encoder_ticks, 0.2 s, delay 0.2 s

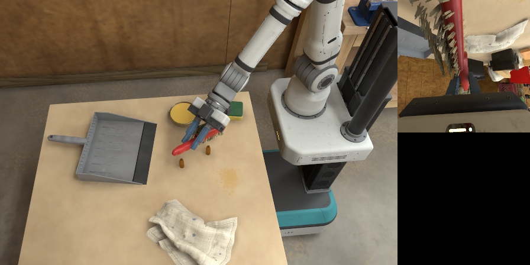R joints -20 6 140 -43 -33 24, 497 251 175, 62 62 -48, -72 69 -3, 22. Torso joints 491. Camera 521 801 1014, -5 -57 -82, -100 9 0
1816,2118,3639,1559,1675,2320,22,491

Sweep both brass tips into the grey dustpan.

1804,2123,3600,1186,1655,2550,0,491
